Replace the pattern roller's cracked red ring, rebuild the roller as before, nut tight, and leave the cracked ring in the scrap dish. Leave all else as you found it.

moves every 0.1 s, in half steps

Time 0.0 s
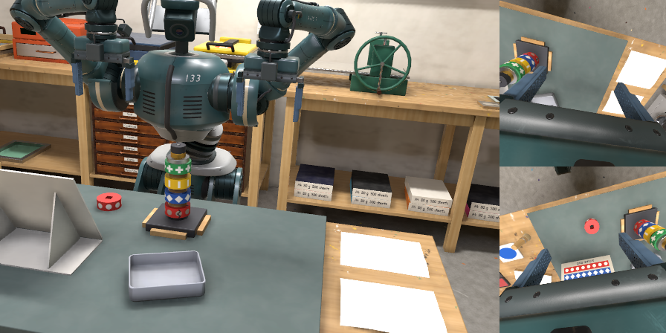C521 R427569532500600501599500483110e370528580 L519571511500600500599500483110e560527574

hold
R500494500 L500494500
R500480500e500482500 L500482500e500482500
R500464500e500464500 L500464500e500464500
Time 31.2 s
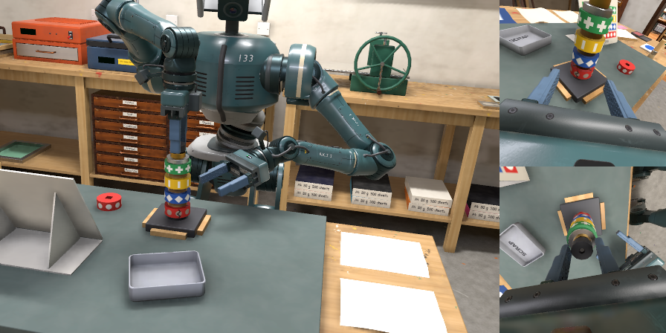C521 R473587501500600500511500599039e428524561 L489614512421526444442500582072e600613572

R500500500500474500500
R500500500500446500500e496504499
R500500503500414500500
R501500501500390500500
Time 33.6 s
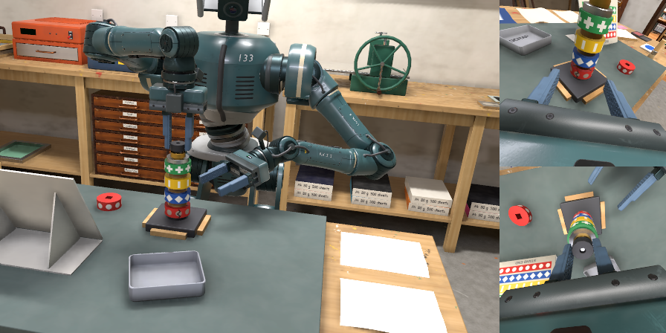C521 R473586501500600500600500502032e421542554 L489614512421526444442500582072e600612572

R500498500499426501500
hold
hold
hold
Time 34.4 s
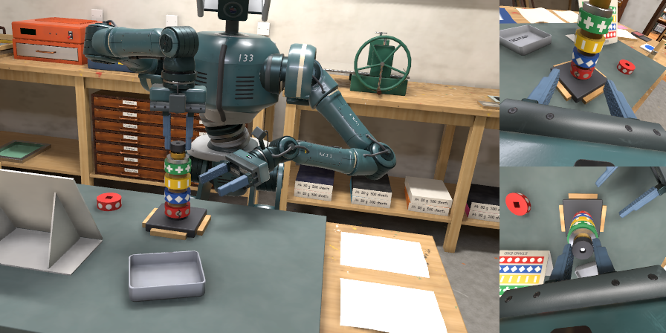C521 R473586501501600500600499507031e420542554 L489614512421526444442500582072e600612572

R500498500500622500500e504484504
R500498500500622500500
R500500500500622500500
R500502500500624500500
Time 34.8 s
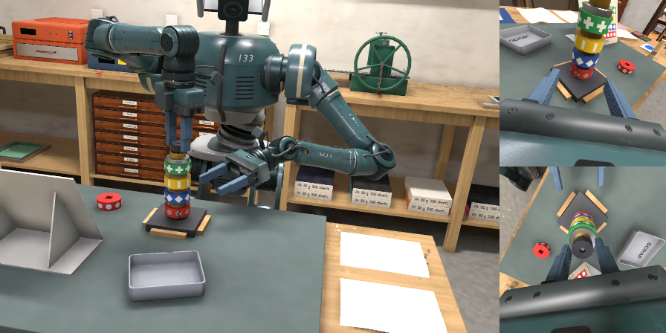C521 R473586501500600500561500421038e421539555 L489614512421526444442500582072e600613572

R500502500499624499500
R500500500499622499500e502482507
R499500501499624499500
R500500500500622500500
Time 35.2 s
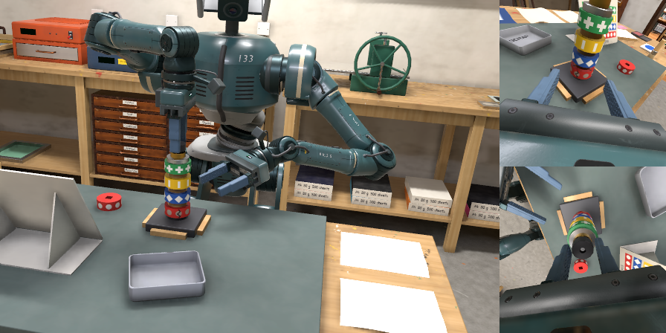C521 R473586501500600500476500403038e422536556 L489614512421526444442500582072e600613572

R500500500500622500500
R500500500500622500500
R500500500499622499500
R501500501499624499500e507478507
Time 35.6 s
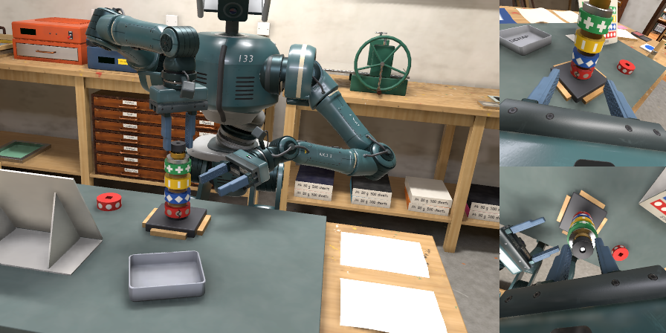C521 R473586501500600500410500457038e423534557 L489614512421526444442500582072e600613572

R500500500500624500500
R500498500500622500500
R500500500500622500500
R500500500499622499500
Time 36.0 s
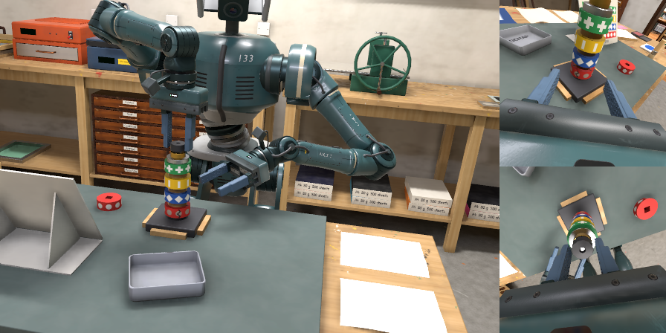C521 R473586501500600500410500543038e425530558 L489614512421526444442500582072e600613572

R500500500499624499500
R500500500500614500500e513478510
R500500500500574500500
R500500500500530500500
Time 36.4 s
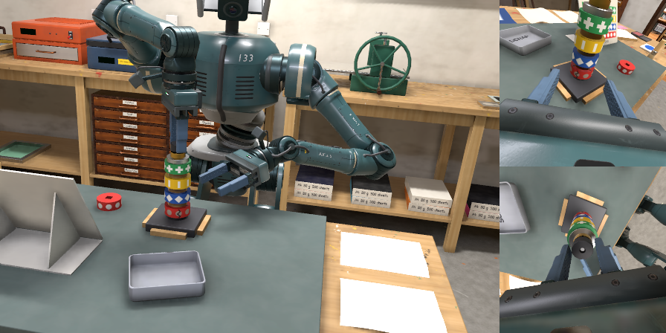C521 R473586501500600500464500593038e427526560 L489613512421526444442500582072e600612572

hold
hold
R500500500500472500461
R500500500500444500500
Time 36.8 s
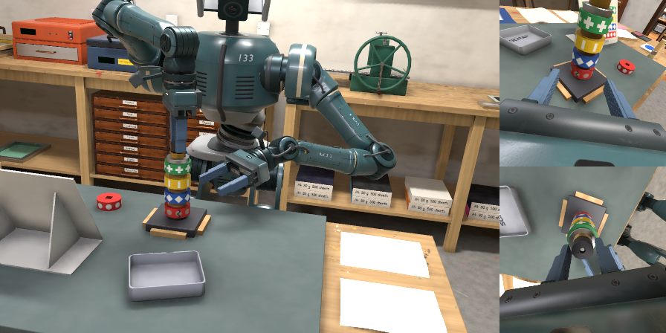C521 R473586501500600500460500592038e426526560 L489614512421526444442500582072e600612572

R500500500500412500500
R500500503501390501500
R500500500501378501500
R500500500501378501500
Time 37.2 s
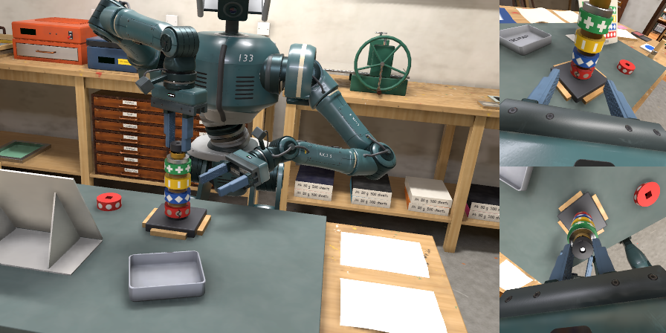C521 R473586501500600500409500541031e424530558 L489614512421526444442500582072e600612572

R500500500500376500500
R500500500501376501500
R500500500501376501500
R500500500500376500500
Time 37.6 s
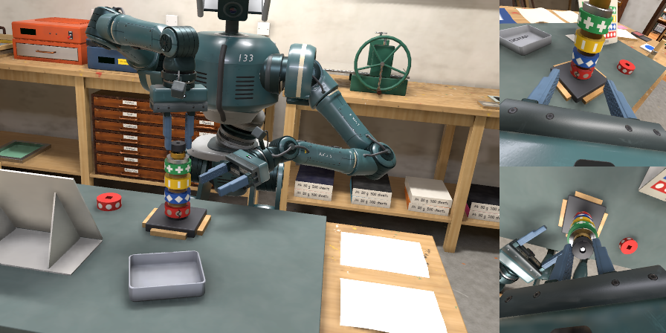C521 R473586501500600500406500465031e422534557 L489614512421526444442500582072e600612572

R500500500499376501500e497508497
R500498500499376501500
R500498500499376501500
R500498500499378501500
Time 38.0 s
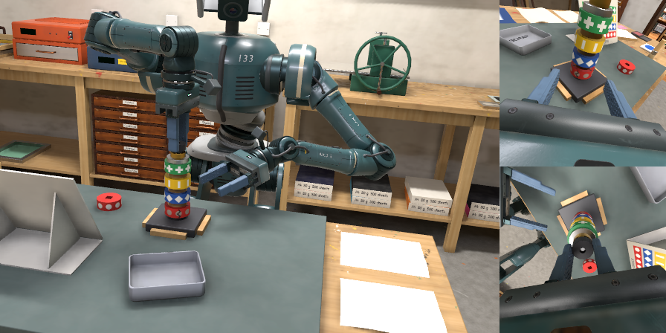C521 R473586501501600500480500402031e421537556 L489614512421526444442500582072e600613572

R500498500499378501500
R500498500499376501500
R500498500499374501500
R500498500499376501500
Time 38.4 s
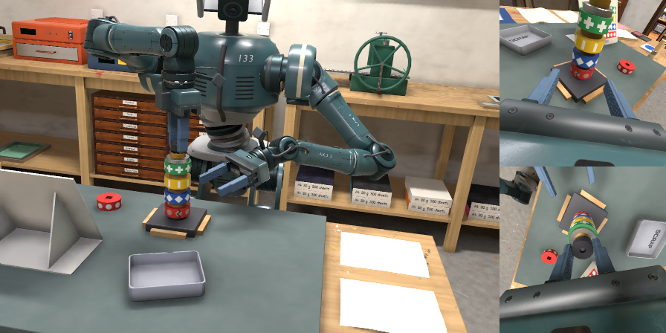C521 R473586501500600500563500423031e421540555 L489614512421526444442500582072e600613572

R500496500499376501500
R500494500500376500500
R500492500501376501500e501500501
R500490500499384501500
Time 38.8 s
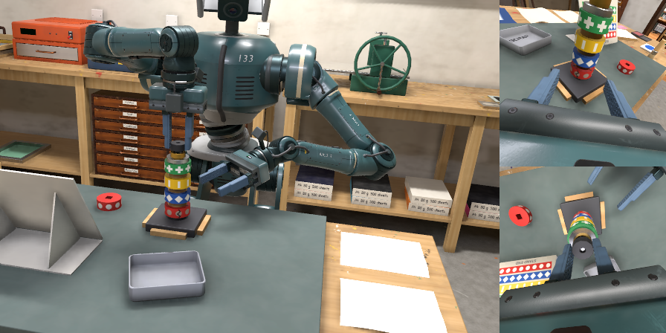C521 R473586501500600500600500501031e421542554 L489614512421526444442500582072e600613572

R500490500499426501500
R500500500501472501500
hold
R501502501
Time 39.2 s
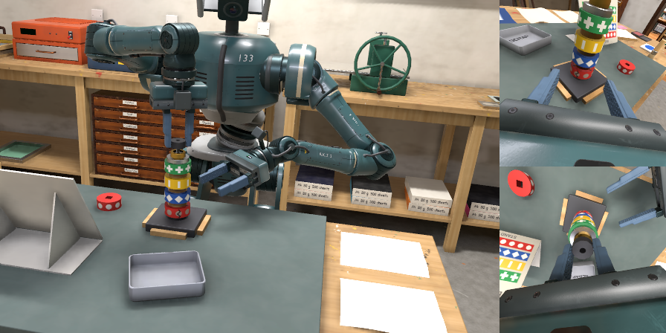C521 R473585501500600500594500534031e421542554 L489614512421526444442500582072e600613572

R500498503
R499486501
R499470499
R496456499500508500500
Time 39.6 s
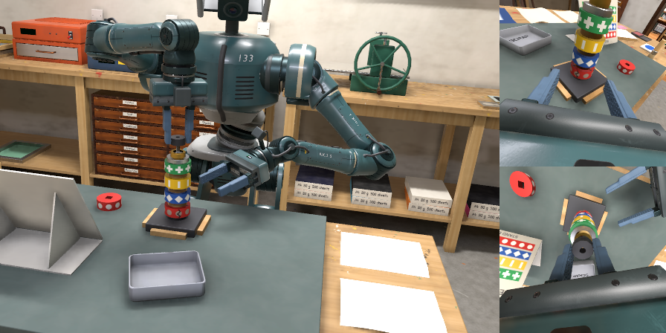C521 R473582501500600500594500534031e422540555 L489614512421526444442500582072e600613572

R489452500500522500500
R475468501500550500500
R459490500500576500500
R449504499500594500500
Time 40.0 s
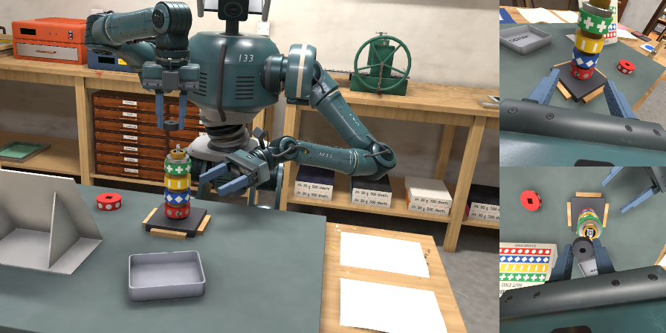C521 R468575501500600500600500501031e420537556 L489614512421526444442500582072e600613572

R445506497499602499500
R445508497499604499500
R443508499500606500500e464492518
R443510499500608500500
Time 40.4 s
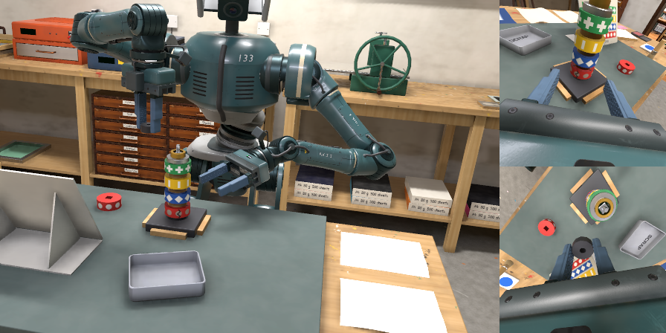C521 R458577500500600500580500440031e411536559 L489614512421526444442500582072e600613572

R443514499500608500500 L499500499
R448536500500604500500 L488500492
R453560500500596500500 L473502482e477504475
R466586498500576500500 L454504470e461504460
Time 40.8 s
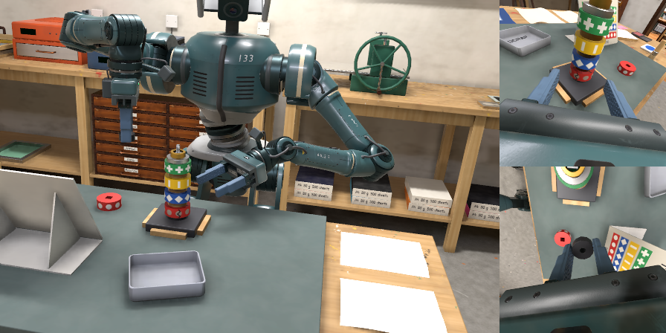C521 R445584500500600500507500400031e404538562 L486614510421526444442500582072e597613570

R479604499500554500500 L442508462
R492612500500534500500 L437508457
R497614500499520499500 L438508458
R501614501499514499500e494544492 L450506466e454500465
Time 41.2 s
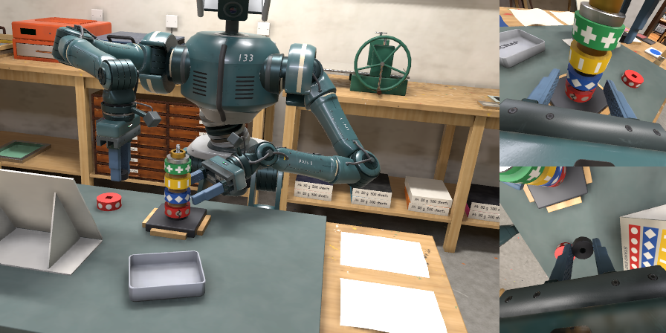C521 R443607499500600500478500402031e399547561 L474615502421526444442500582072e585615560

R501610501500514500500 L465504476e471492470
R501592501500512500500 L484500488e488492483
R500572500500508500500
R500546500
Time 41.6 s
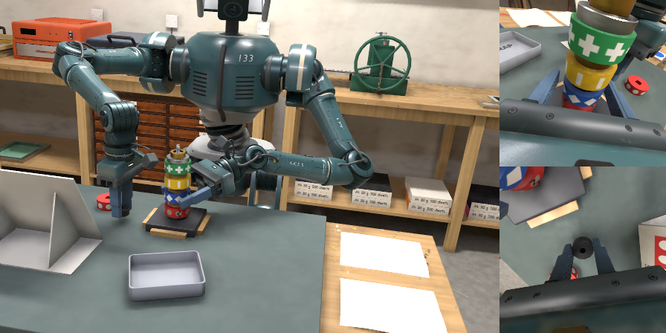C521 R443627499500600500470500405031e400556560 L469616498421526444442500582072e581614556

R500526500 L500500500
hold
R500502500500502500500
hold
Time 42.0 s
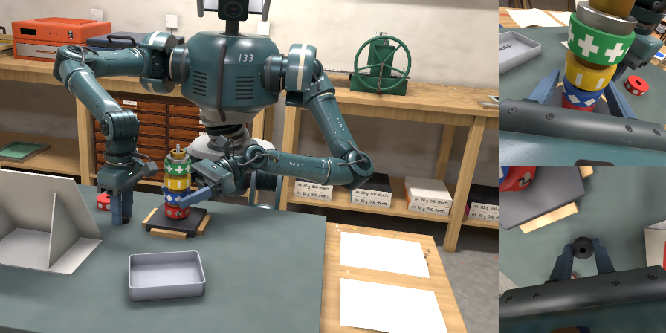C521 R443630499500600500469500405031e400557559 L469616498421526444442500582072e581614556

hold
R500502500500500500523 L500500500501500501460
L500500500501500501460
L500500500500500500460
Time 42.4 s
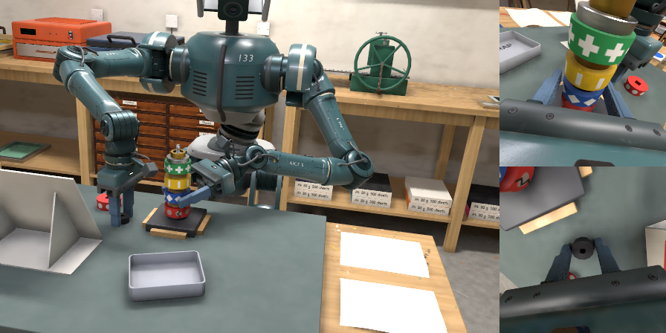C521 R443631499500600500468500405044e400558559 L469616498421526444442499582060e581614556

L500500500500500500460
L500500500500500500490
L500500500500500500490
R500496500 L500498500500500500490
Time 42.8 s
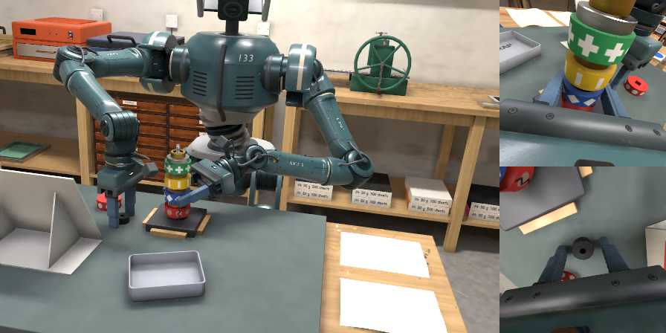C521 R443630499500600500469500405054e400558559 L469616498421526444442500582055e581614556

R500484500 L501490499
R500468500499500499500 L501478499
R504446504497506494500 L501458501
R510432510495514490500 L501446501
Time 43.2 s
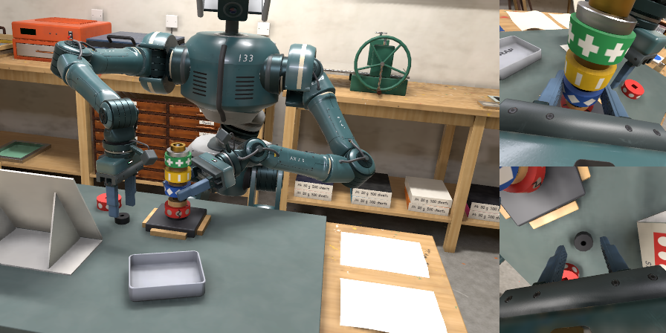C521 R443622500503600499466500406054e399555560 L469611498421526445442499582055e581612555

R520436519490528479500 L501440501
R529450530484542468500 L501438501
R535458536478550462500 L501438501
R538458536472552463500 L501442501
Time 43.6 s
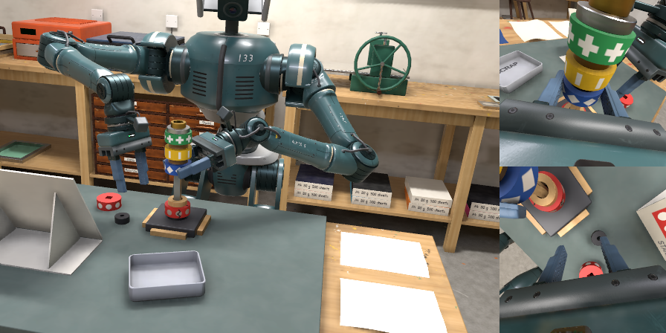C521 R449612506522596482439499421054e387551569 L469598498421526444442499582055e581606550

R539464537465546461500e440488567 L501456501
R539472540461540460500e445496567 L501468501
R538480544461530463500e452516559 L501482501
R538486544461522466500
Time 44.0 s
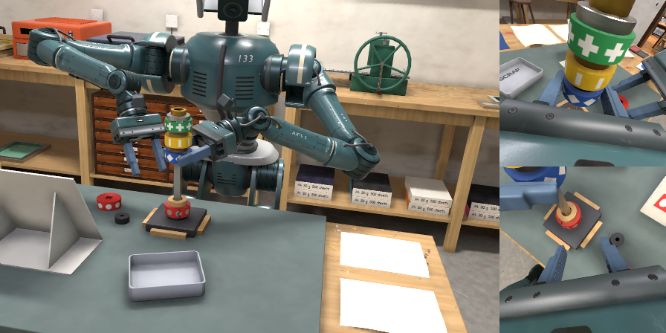C521 R455607513535581453421499439054e375550583 L469593498421526444442499582055e581603547

R536492540462516470500
R529494533467512477500
R519494521478508485500
R509496508490504493500
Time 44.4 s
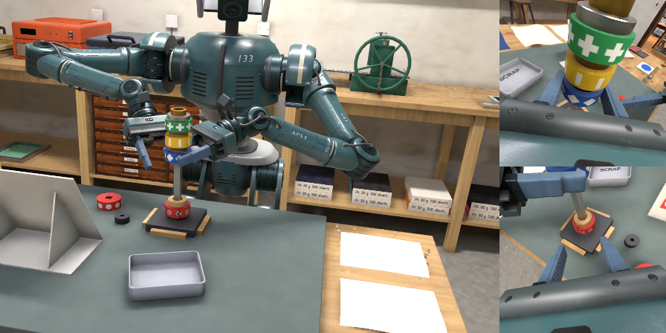C521 R461605520542561433415500447054e370560589 L469593498421526444442499582055e581603547

hold
hold
hold
L501488501
L501474501
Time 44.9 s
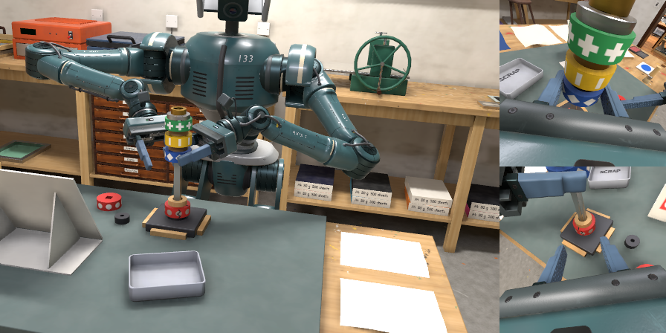C521 R461605520542560432415500447054e370561589 L469591498421526444442499582055e581603547

L501454501e494482486
R501502499 L501444501e494476483
R508506486 L507446498e498472484
R516512468 L517460497
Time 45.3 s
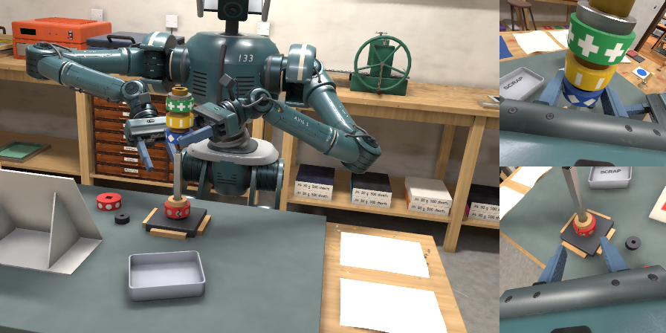C521 R463606518542560432415500447054e371561587 L470581498421526444442499582055e580598543

R529520440e534508447 L541478495
R540528422e548510432 L562490495497502500500
R540534425e549516436 L582498492
R535536440e544520451 L593500492
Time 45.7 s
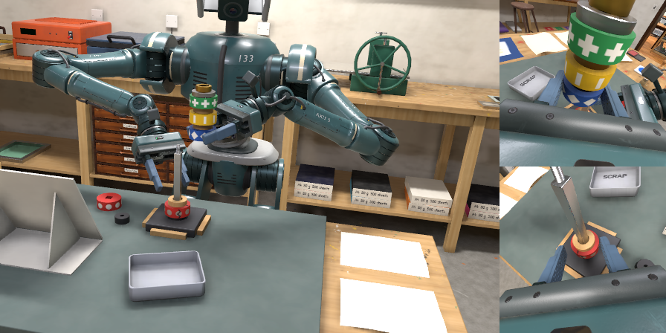C521 R471612504542560432415500447054e380563575 L484579497421525445443500582055e591593548

R524534457e533520465 L596500492
R518526470 L595500490
R509514484 L589498490
L576496492
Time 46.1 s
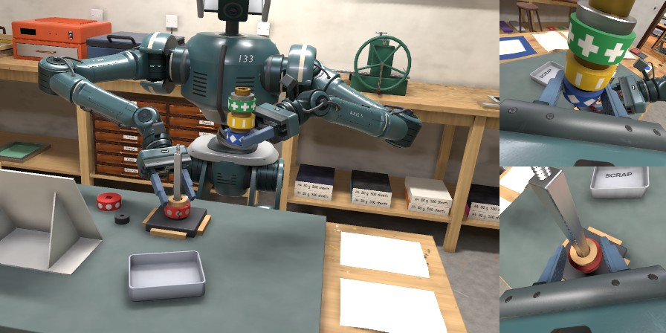C521 R474617498542560432415500447054e385566570 L504579495421525444443500582055e609585560

L554498496
L534500496
L516500498
hold
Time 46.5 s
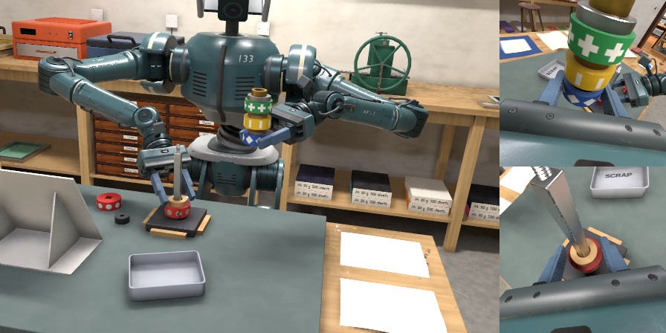C521 R474617498542560432415500447054e385566570 L510579494421525444442500582055e614580566

hold
R500500500500500500460
R500500500500500500460
R500500500500500500460
R500500500500500500460
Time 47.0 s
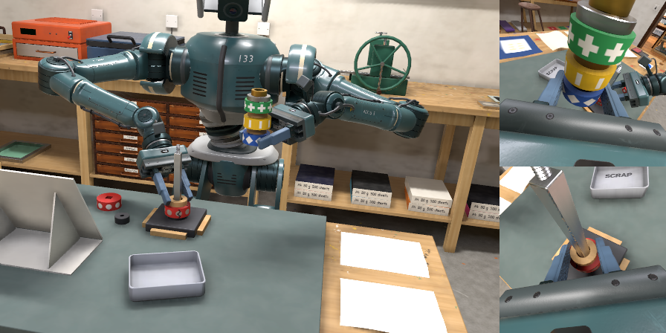C521 R474617498542560432415500447041e385566570 L510579494421525444442500582055e614580566

R500498500500500500490
R500484500500500500490
R500466500500500500490
R500440500
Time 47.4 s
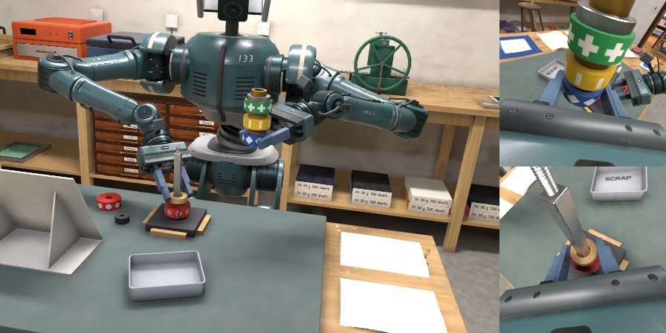C521 R474613498542560432415500447040e385564570 L510579494421525444442500582055e614580566

R500420500e499444504
R500410500e499436507
R500406500e499438510
R499408501e499444513
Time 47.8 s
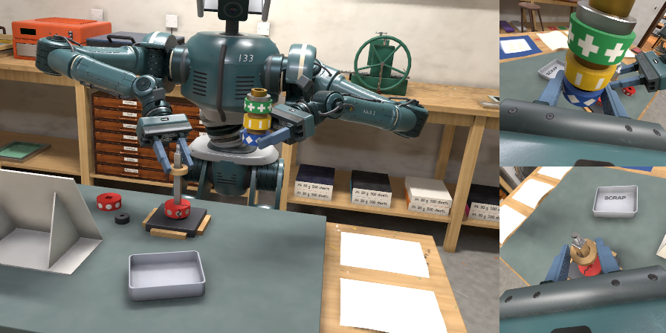C521 R474598498542560432415500447040e385552571 L510579494421525444442500582055e614580566

R499412501e502448513
R494420503e499456516
R483434509e489468523
R458458524e466488542
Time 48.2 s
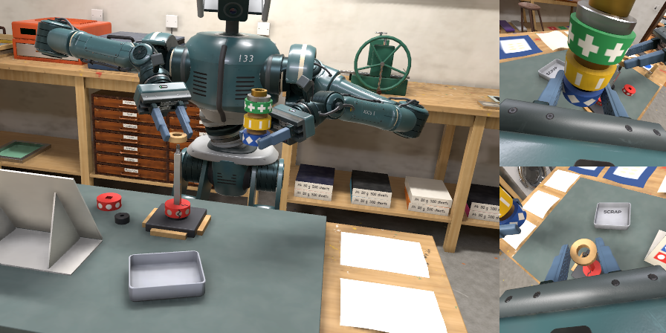C521 R472579499542560432415500447040e384543575 L510579494421525444442500582055e614580566

R433484541e447504562
R415506555e436516582
R407520561
R410538561
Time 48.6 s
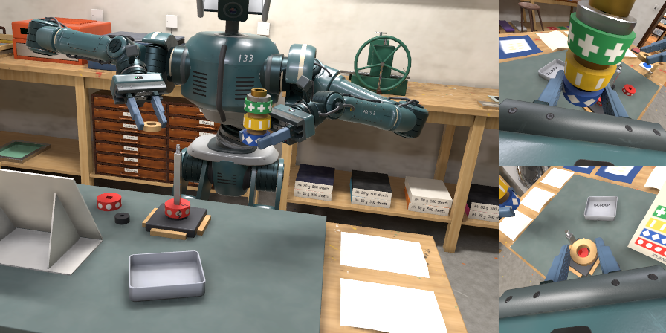C521 R458578508542560432415500447040e371546591 L510579494421525444442500582055e614580566

R414554556 L500498500
R422572550
R432584546
R440594540
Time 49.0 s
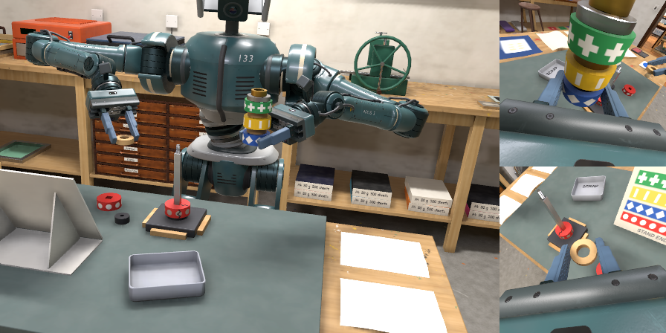C521 R439592520543560432415500447040e362557611 L510579494421525444442500582055e614580566

R446598537
R449596534
R453590532
R464568524
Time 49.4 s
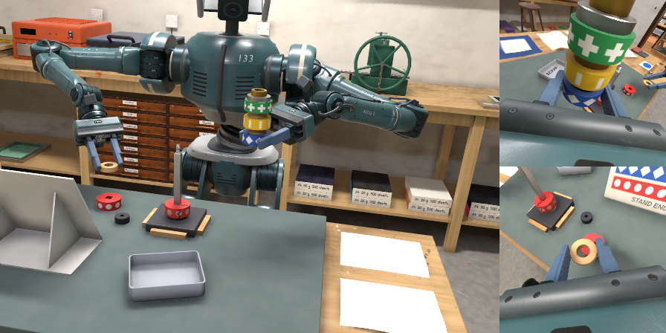C521 R429610526543560432415500447040e360564624 L510579494421525444442500582055e614580566

R478544515
R489520506
hold
R500500500
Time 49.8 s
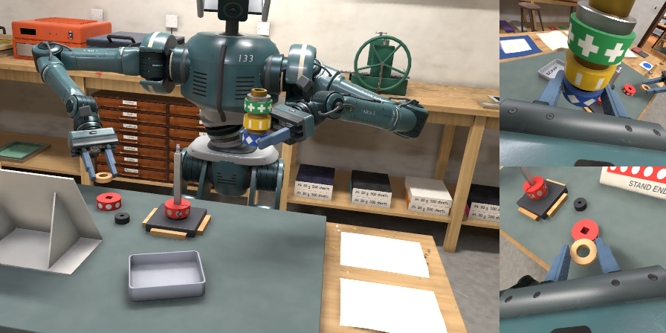C521 R425618529542560432415500447040e360565626 L510579494421525444442500582055e614580566

hold
R501500499
R507500487
R512502473e499492460
R523506453e504492435
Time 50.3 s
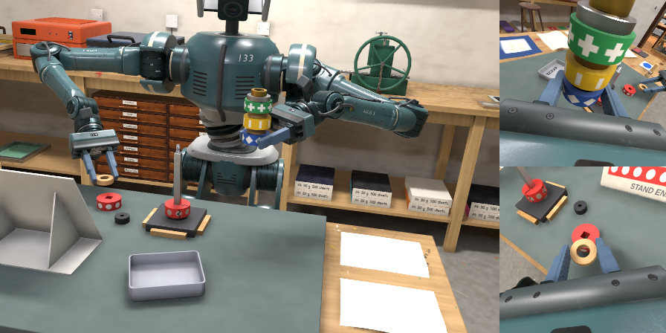C521 R426619525542560432415500447040e360565622 L510579494421525444442500582055e614580566

R528510441e509496423
R523518453
R512520473
R504520490
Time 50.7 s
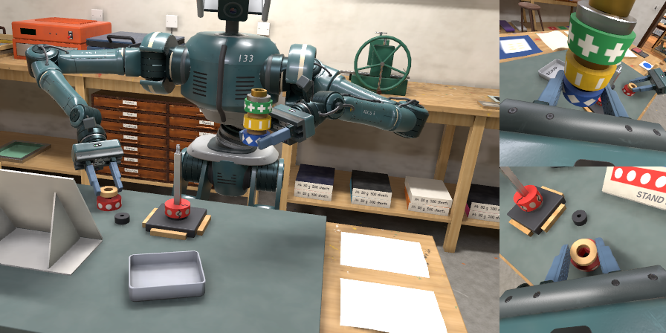C521 R431622516542560432415500447040e362565610 L510579494421525444442500582055e614580566

R501516499
hold
hold
R500502500500500500527
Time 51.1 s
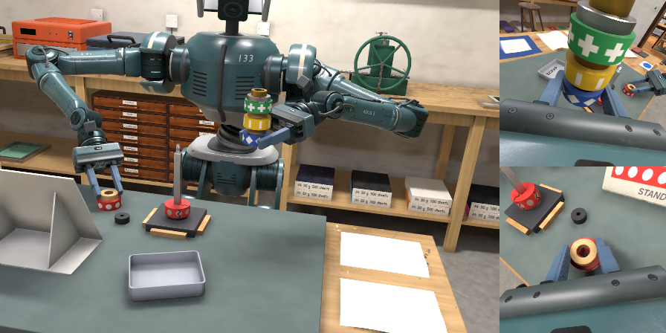C521 R431624516542560432415500447040e362566609 L510579494421525444442500582055e614580566

hold
R500500500
hold
hold
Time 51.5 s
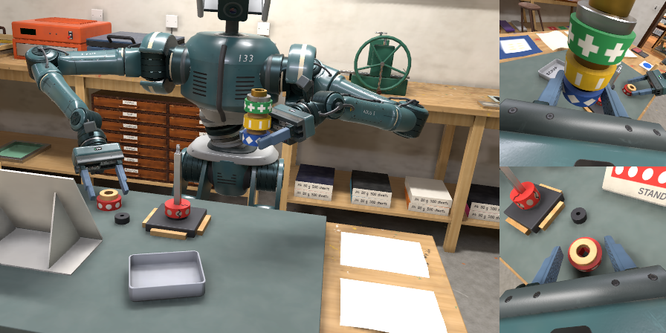C521 R431624516542560432415500447067e362566609 L510579494421525444442500582055e614580566

hold
R499498501
R496484507
R493470513
R503456514
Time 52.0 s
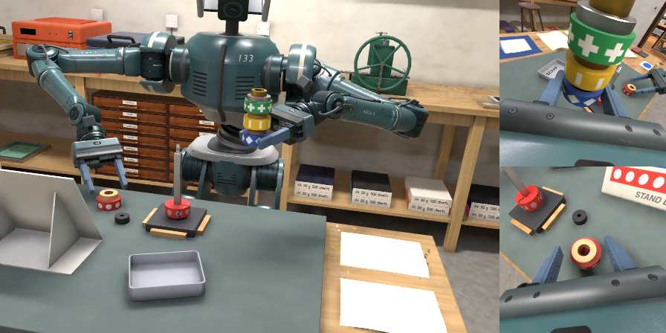C521 R430620518542560432415500447067e362565611 L510579494421525444442500582055e614580566

R522452512
R557460498
R587474483e518496423
R607482474e530500396
